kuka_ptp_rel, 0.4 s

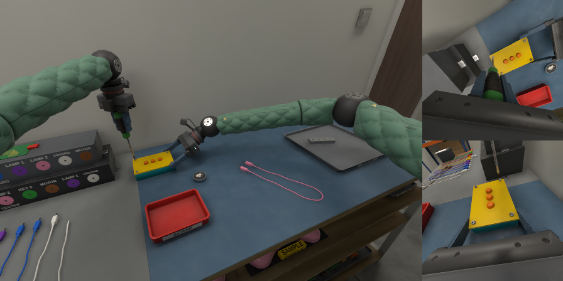R joints 94 34 -102 86 -33 33 -63, 911 26 33, 13 87 -47, 99 -16 -1, 100. L joints 107 26 -98 67 104 -95 -10, 964 154 186, 0 0 -100, -77 -64 0, 29. Torso joints 456. Base. Camera 267 210 487, 74 -44 -51, -53 -85 -4

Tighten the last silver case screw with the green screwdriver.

R: GRIP(88.0)
L: PTP_REL {A1 1.41, A2 -0.44, A3 -2.54, A4 0.31, A5 1.95, A6 1.32, A7 46.67}
L: GRIP(10.4)
